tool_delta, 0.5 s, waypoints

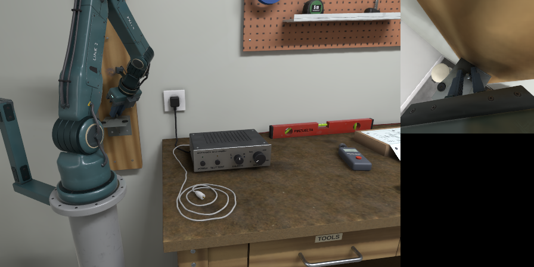R -318 270 1002, -52 76 39, 60 0 80, 19. Camera 1271, -1 34 94, 100 3 0

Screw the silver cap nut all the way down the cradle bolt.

R500500501459500548488
